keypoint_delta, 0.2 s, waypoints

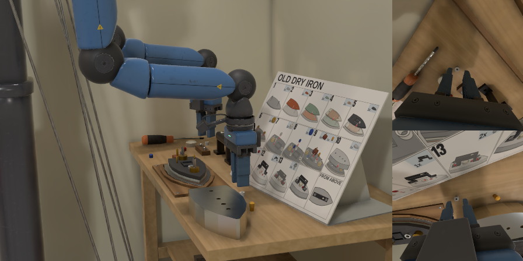R 92 452 1477, 0 100 0, 27 0 -96, 26. L 20 454 1992, 0 100 0, 74 0 -67, 27. Base. Camera 1296, -1 22 98, 100 3 0

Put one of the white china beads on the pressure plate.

R501506501502501501501500500 L500500500 B501500500
